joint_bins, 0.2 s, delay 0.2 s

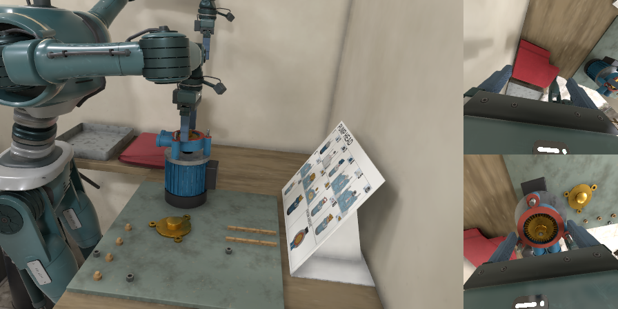R joints 98 19 -97 105 -83 84 -85, 390 -15 229, -1 0 -100, -17 -98 0, 101. L joints -25 129 31 92 125 -88 20, 440 373 396, 0 0 -100, 0 -100 0, 110. Torso joints 468. Base. Camera 394 -969 553, 12 92 -38, 99 -10 8

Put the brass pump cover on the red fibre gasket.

135 128 135 126 137 136 127 234 128 128 128 128 128 128 128 255 128 128 128 128
